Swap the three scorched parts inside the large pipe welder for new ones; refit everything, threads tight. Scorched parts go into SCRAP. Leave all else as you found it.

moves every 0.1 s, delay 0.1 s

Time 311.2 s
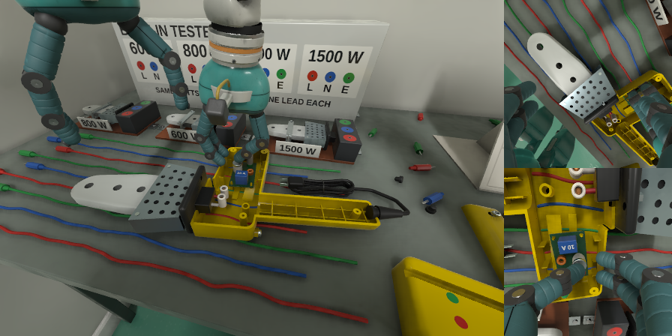C540 R491549314491599507401490511011t500488642i512517646m488516647e553455276 L462523305500600500576500564110t500564646i512437647m488437647e391451287 E514540

R496515497t500487507
R497515496t500486507
R499515495t500485507
R500516496t500485507
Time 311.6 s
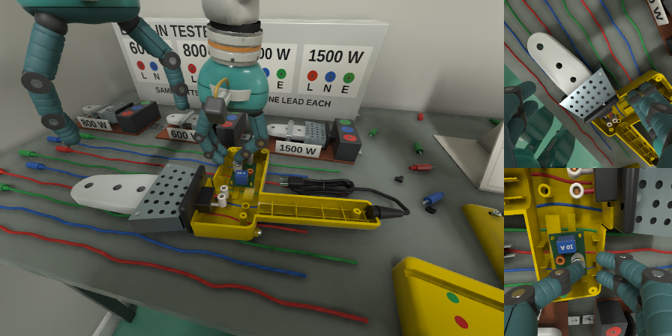C540 R491548314491599507401490511013t500487643i512517646m488516647e553455276 L462523305500600500576500564110t500564646i512437647m488437647e391451287 E514540

R501516497t500484507
R500516498t500483507
R499517498t500482507
Rt500481506
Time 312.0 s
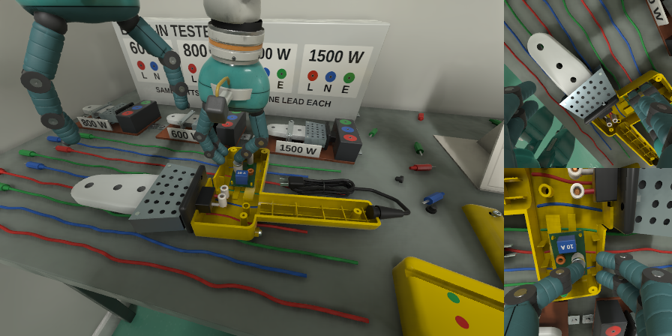C540 R491548314490599507401490511013t500487644i512517646m488516647e553455276 L462523305500600500576500564110t500564646i512437647m488437647e391451287 E514540

R500517497t500480506
R500518497t500480506
Rt500480506
hold
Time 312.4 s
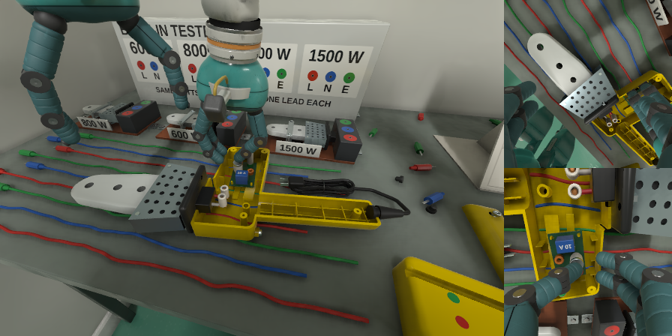C540 R491548314490599507401490511014t500485645i512517646m488516647e553455276 L462523305500600500576500564110t500564646i512437647m488437647e391451287 E514540

hold
R500518497
Rt500480505
R499518497
hold
R500518497
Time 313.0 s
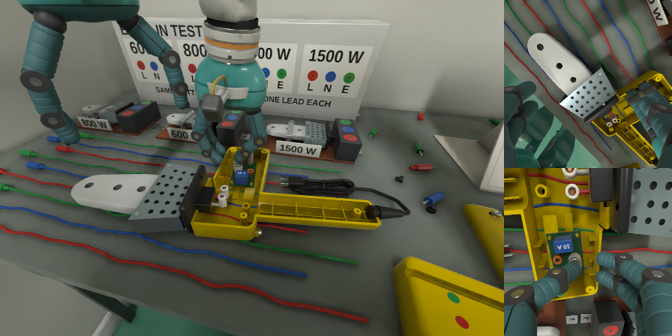C540 R490548314491599507401490511017t500482645i512517646m488516647e552455276 L462523305500600500576500564110t500564646i512437647m488437647e391451287 E514540

R500518497t500483505
Rt500484505
Rt500485505
Rt500486505
hold
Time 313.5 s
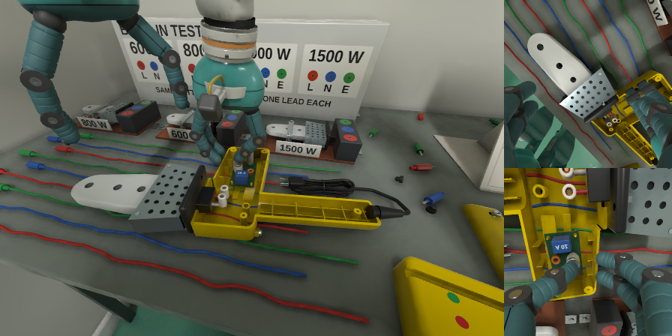C540 R490548314491599507401490511017t500482645i512517646m488516647e551455276 L462523305500600500576500564110t500564646i512437647m488437647e391451287 E514540

Rt500487505
R500519496t500487505
R499518497t500488505
R498518497
Rt500489505
R497519497
Rt500490504
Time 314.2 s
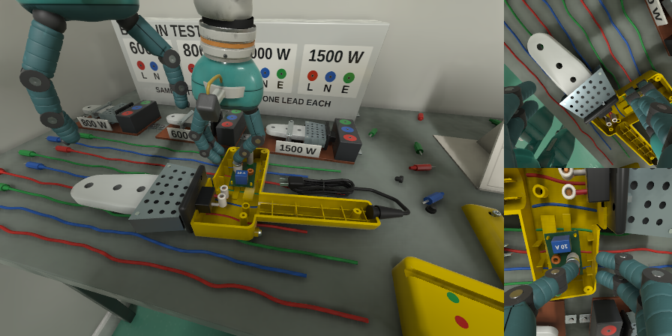C540 R489548314492599507401491511018t500481646i512517646m488516647e551455276 L462523305500600500576500564110t500564646i512437647m488437647e391451287 E514540

R497519497t500491504
Rt500492504
hold
Rt500494504
Rt500494503
Rt500495503
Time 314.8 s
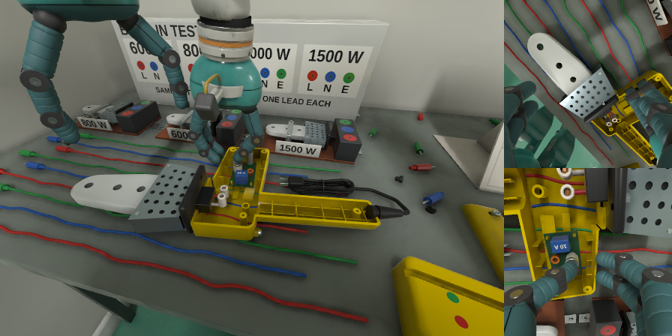C540 R489548314492599507401491511018t500481646i512517646m488516647e550455276 L462523305500600500576500564110t500564646i512437647m488437647e391451287 E514540

R496519497
R495519497t500495503
Rt500496503
hold
Rt500498502
hold
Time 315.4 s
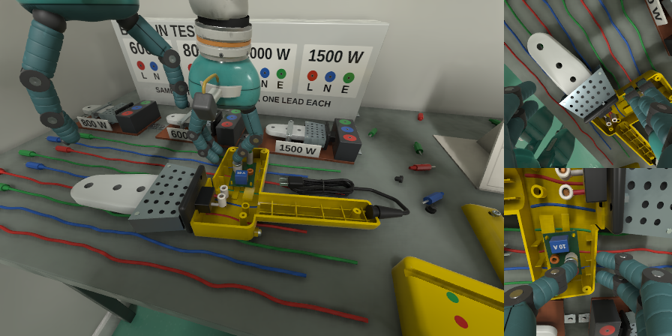C540 R489548314492599507401492511019t500480646i512517646m488516647e550455276 L462523305500600500576500564110t500564646i512437647m488437647e391451287 E514540

Rt500499502
R496519497t500500502
R496516497
R497512498t500500502
R498508499t500501502
R499505499t500501501
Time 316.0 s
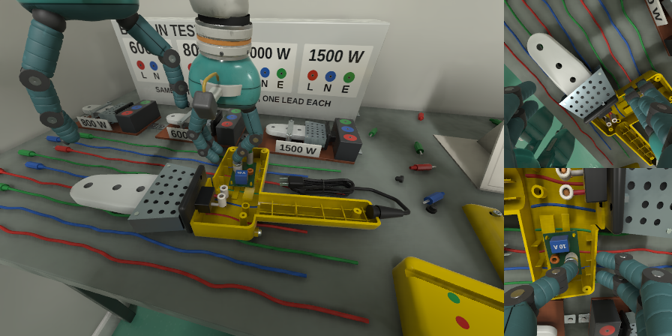C540 R489547314492599506401491511019t500480647i512517646m488516647e550455276 L461523305500600500576500564110t500564646i512437647m488437647e391450287 E514540

R499502500t500502500
R500499501
R503499501t500502499
R506501501t500501499
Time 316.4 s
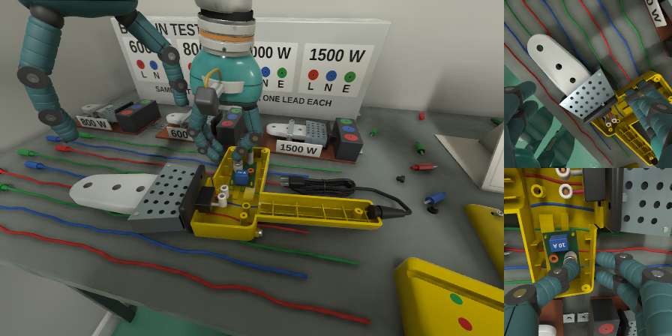C540 R490546317490599507401490511017t500482647i512517646m488516647e552454278 L462523308500600500577500564110t500564646i512437647m488437647e391451290 E514540

R508503501t500500499
R508504501t500500499
R507504501
R507504501
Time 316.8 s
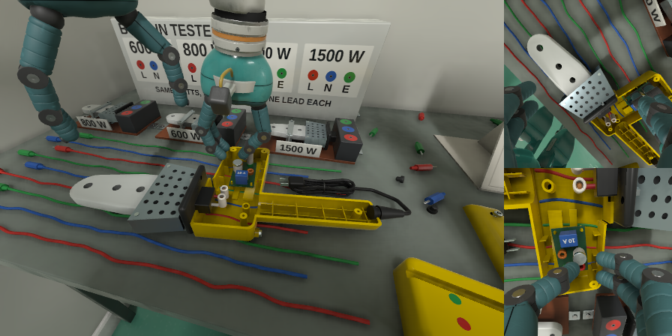C540 R493547315490599507401489511017t500483646i512517646m488516647e555454276 L462522305500600500576500564110t500564646i512437647m488437647e391450286 E514540

R505503501
hold
hold
hold
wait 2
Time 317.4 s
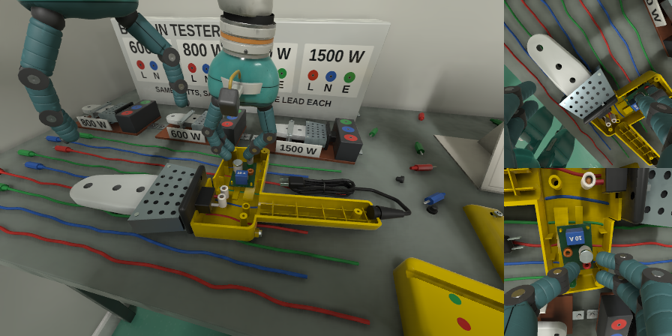C540 R494547315490599506401489511017t500483646i512517646m488516647e556454276 L462523305500600500576500564110t500564646i512437647m488437647e391450286 E514540

R499504499
hold
hold
hold
R502503500
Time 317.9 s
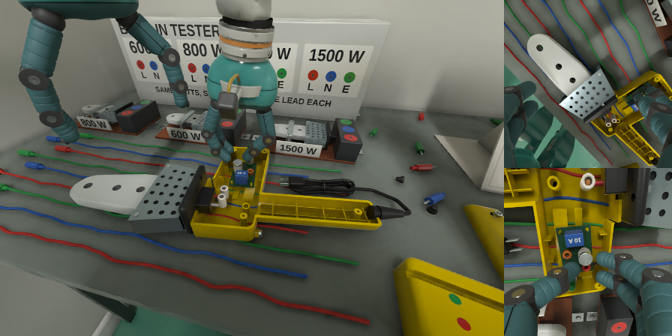C540 R494548315490599506401489511017t500483646i512517646m488516647e555455276 L462523305500600500576500564110t500564646i512437647m488437647e391450286 E514540

R502505499499500499500
R501506499
R500507500
R501507500
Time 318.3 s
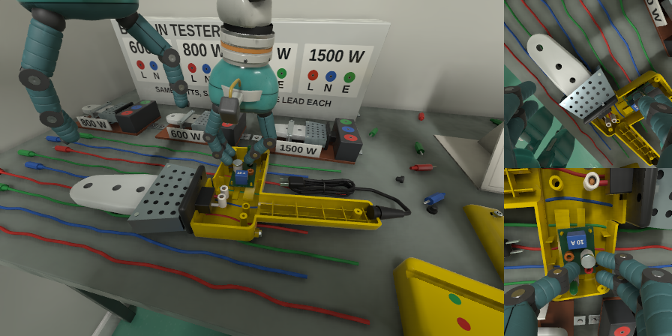C540 R494550315491599506401490511017t500483646i512517646m488516647e555456276 L462523305500600500576500564110t500564646i512437647m488437647e391450287 E514540

R500507499
hold
R500502500
hold
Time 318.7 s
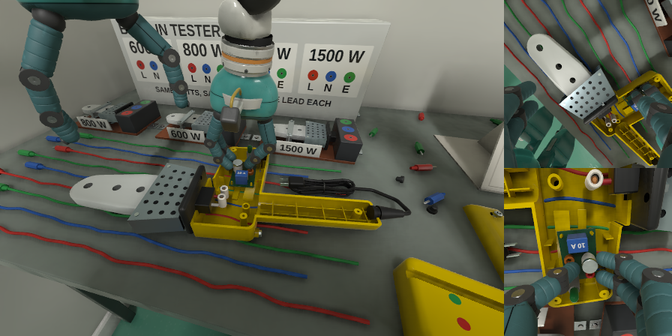C540 R494552315491599506401490511017t500483646i512517646m488516647e555457276 L462523305500600500576500564110t500564646i512437647m488437647e391450287 E514540

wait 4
R500500500
hold
hold
Rt500505500i500496501m500495500
hold
Rt500505500i500499500m500495500
Rt500505500i500501499m500494500
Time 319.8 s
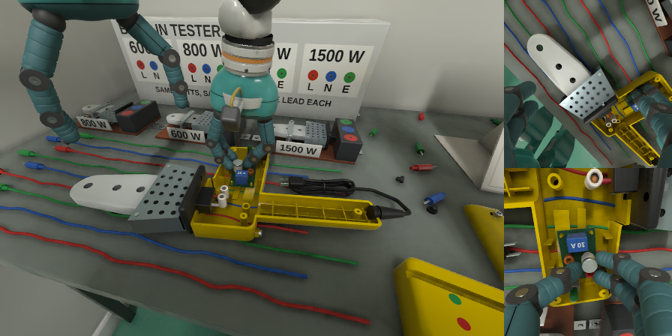C540 R494552315491599506401490511010t500486646i512516647m488512647e555457276 L462523305500600500576500564110t500564646i512437647m488437647e391450287 E514540

Rt500500499m500495500
R500500500m500494500
Rt500503499i500498499m500499499
Rt500507498i500495499m500498498
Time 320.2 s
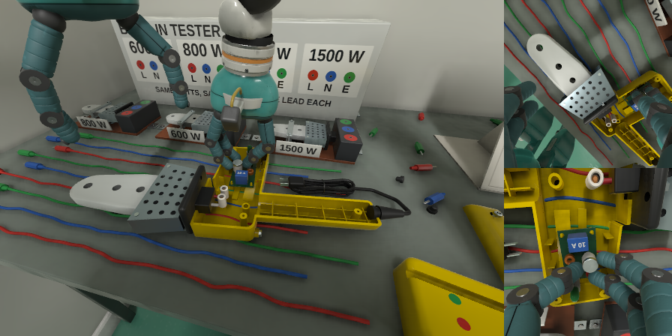C540 R494552315491599506401490511007t500487645i512517646m488506646e555457276 L462523305500600500576500564110t500564646i512437647m488437647e391450287 E514540

Rt500510497i500493498m500496497
Rt500510496i500492498
hold
hold
R500499501
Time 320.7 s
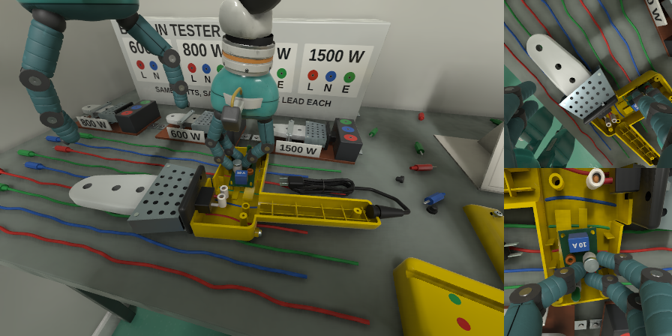C540 R495552315491599506401490511003t500490645i512517647m488503644e555457276 L462523305500600500576500564110t500564646i512437647m488437647e391450287 E514540

R500498501
R500497501
R500496501
hold
